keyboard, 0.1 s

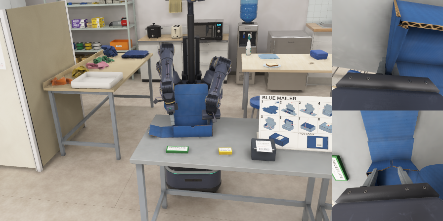R 3 830 1786, 10 99 -3, 1 3 100, 58. L 244 880 1833, 2 89 46, -100 1 1, 10. Base. Camera 912, -2 39 92, 100 5 0

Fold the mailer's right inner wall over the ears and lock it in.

L> f4 x1
